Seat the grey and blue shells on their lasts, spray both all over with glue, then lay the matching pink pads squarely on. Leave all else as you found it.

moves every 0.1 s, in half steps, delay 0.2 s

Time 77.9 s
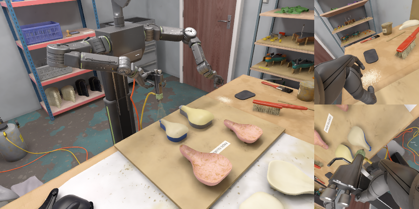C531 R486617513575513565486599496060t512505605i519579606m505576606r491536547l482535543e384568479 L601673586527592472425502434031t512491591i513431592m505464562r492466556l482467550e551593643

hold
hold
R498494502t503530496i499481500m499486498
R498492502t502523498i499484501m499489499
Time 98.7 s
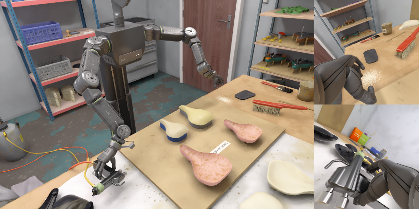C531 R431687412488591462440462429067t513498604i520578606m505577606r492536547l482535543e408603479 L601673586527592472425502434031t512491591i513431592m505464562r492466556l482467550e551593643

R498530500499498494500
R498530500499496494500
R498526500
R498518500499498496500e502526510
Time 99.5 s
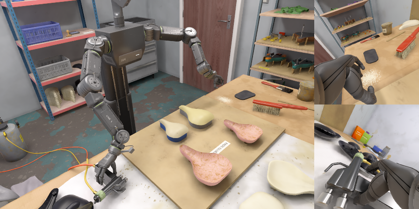C531 R431695411492592461440465428067t513498604i520578606m505577606r492536547l482535543e409609481 L601673586527592472425502434031t512491591i513431592m505464562r492466556l482467550e551593643

hold
Rt500516501
Rt500515501
Ri499494501m500494500
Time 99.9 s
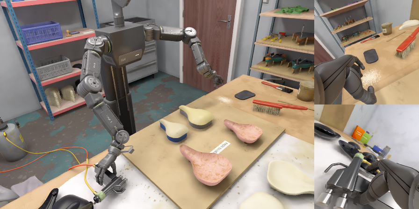C531 R431695411493592461440465428067t513498604i520578606m505577606r492536547l482535543e409610481 L601673586527592472425502434031t512491591i513431592m505464562r492466556l482467550e551593643

R498498502502500498500t500514501i499495501
R498500502504500497500
R498502502507500495500
R498504502511500494500i500494500
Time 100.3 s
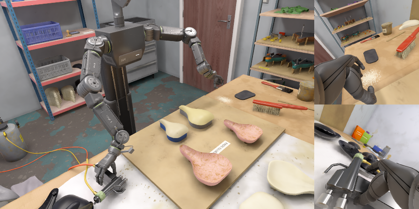C531 R431695411493592461440465428067t512498604i519578606m505577606r492536547l482535543e409610481 L601673586527592472425502434031t512491591i513431592m505464562r492466556l482467550e551593643

R498506500515500491500t501514501
R496510499520500488500m501494499
R498512498522500488500
R498514500522498488500
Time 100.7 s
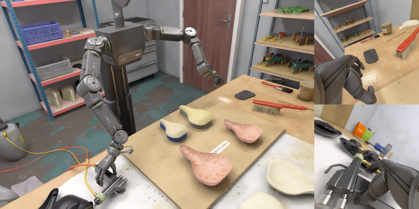C531 R431696411495594466439470427068t512498604i519578606m505578606r492536547l482535543e408610481 L601673586527592472425502434031t512491591i513431592m505464562r492466556l482467550e551593643

R498514500520498488500
R498512500518500489500
R498510500515500491500
R498506500511500494500
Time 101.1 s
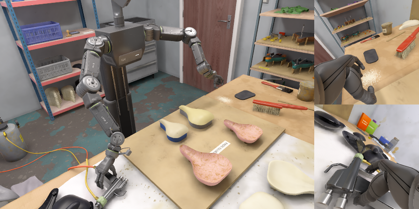C531 R431700411502598479438484423068t513498604i519578606m506578606r492536547l482535543e407610481 L601673586527592472425502434031t512491591i513431592m505464562r492466556l482467550e551593643

R498504502
R498502502
hold
hold
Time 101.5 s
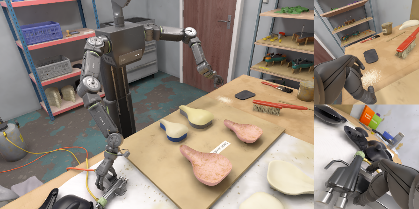C531 R431701411506599485437492423068t513498604i519579605m506578605r492536547l482535543e408611482 L601673586527592472425502434031t512491591i513431592m505464562r492466556l482467550e551593643

hold
hold
hold
hold
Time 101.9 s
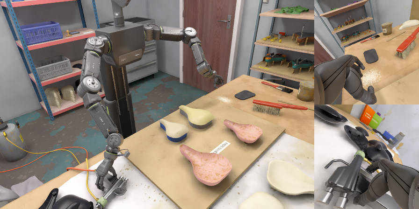C531 R431701411506599486437493423068t513498604i519579605m506578605r492536547l482535543e408611482 L601673586527592472425502434031t512491591i513431592m505464562r492466556l482467550e551593643

hold
R498502500t500507501i500497501m500497500
Rt500501500i500500501m500499500
R498500502t500499500i500501500m500501500
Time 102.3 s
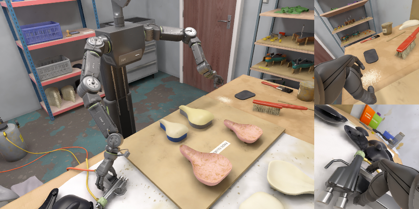C531 R431701411506599486437493423068t513498604i519579605m506578605r492536547l482535543e408611482 L601673586527592472425502434031t512491591i513431592m505464562r492466556l482467550e551593643

Rt500499500i500501500m500500501
Rt500499500m500499500
R498500502i500501500m500499500
Rt500495499i500505499m500506500r500499503l500499502
